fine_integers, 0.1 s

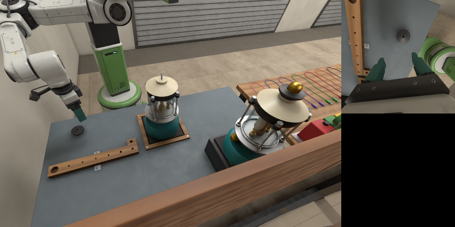R 534 -320 133, 0 0 -100, -98 -17 0, 72. Base. Camera 1107 -257 637, -54 39 -75, 55 83 4
53367,-31967,13319,-24053,20186,44,7241,0,0,0

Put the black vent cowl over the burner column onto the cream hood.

51546,-35332,9190,-24089,20203,-31,7241,0,-9,2
